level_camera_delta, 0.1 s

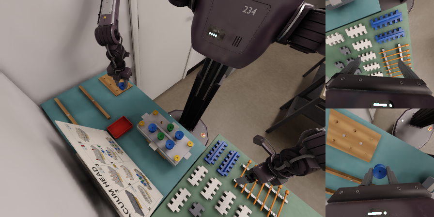R -167 626 560, 0 100 0, 97 0 -24, 37. L 384 557 100, 0 100 0, 92 0 39, 110. Base. Camera 740, 8 83 55, 100 -9 0

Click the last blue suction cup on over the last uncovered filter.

R538491463500498500490 L500500500500500500500
